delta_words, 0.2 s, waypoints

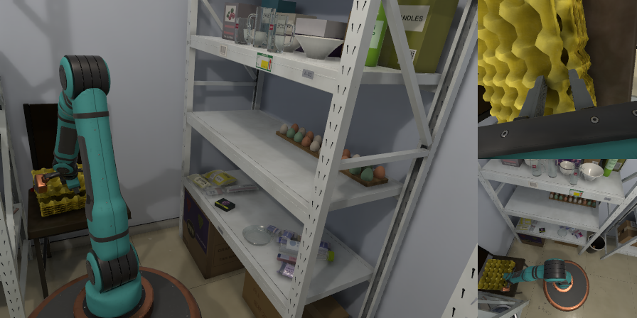R -685 792 1337, -13 84 53, 51 51 -69, 32. Base. Camera 1410, 4 39 92, 99 -10 0

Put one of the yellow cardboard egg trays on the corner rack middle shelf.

R right 14 up 26 tipaway 0 close 2 B500500500
